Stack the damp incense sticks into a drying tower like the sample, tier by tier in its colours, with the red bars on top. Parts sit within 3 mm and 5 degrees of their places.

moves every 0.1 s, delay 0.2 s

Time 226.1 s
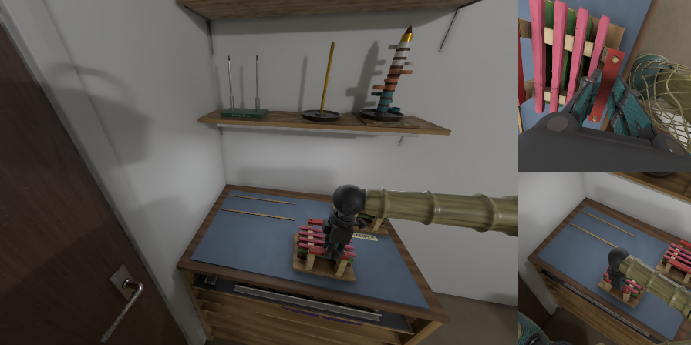C530 R564639346500600500481500402022e672562295

R500500500500500500510
R500500500500500500507
hold
hold
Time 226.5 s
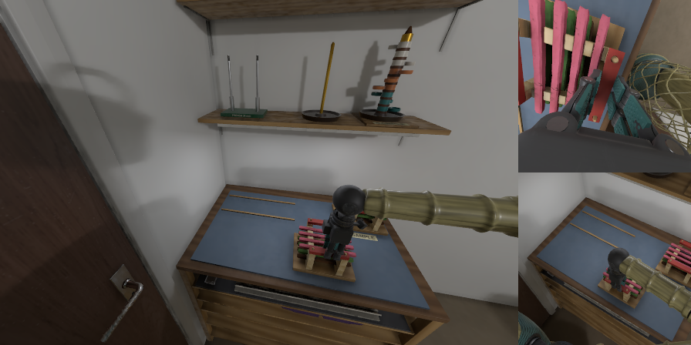C530 R564639347499600500481500402029e672562295

hold
hold
R500492499
R501483499500500500540
R506473497500500500540
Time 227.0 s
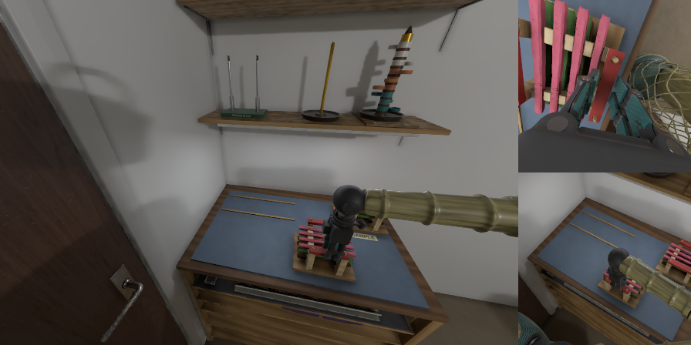C530 R564639347500600500481500402029e672562295

R513465494500500500540
R522465491500500500528
R529470488
R534477487
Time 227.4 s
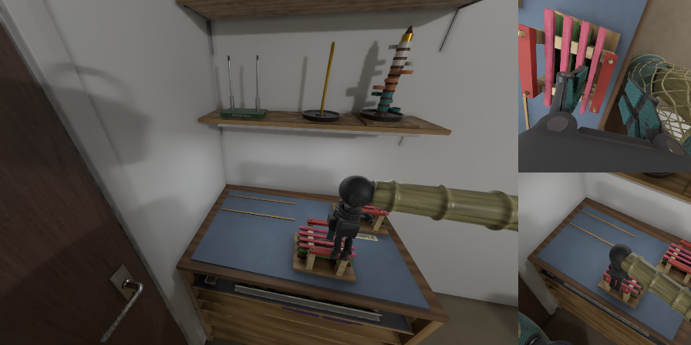C530 R567628345499600500481500402072e674561289

R538482486
R539487485
R538491485
R532494488
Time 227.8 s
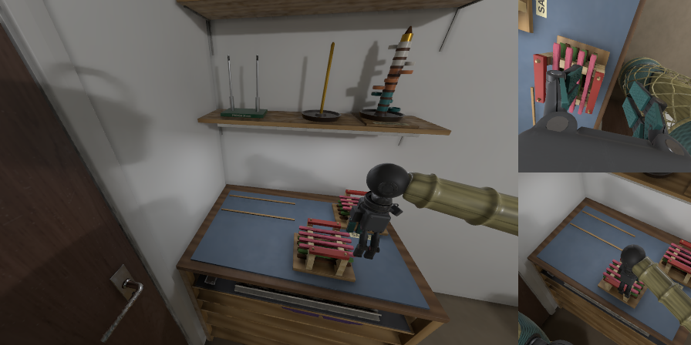C530 R581617340499600500481500402080e681571272

R525497491
R518498494
R512499495
R508499496
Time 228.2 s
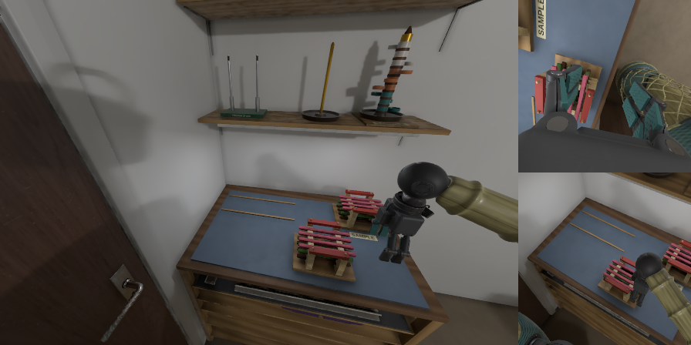C530 R595614335499600500481500402080e685585258

R505500498
R502500499
hold
hold
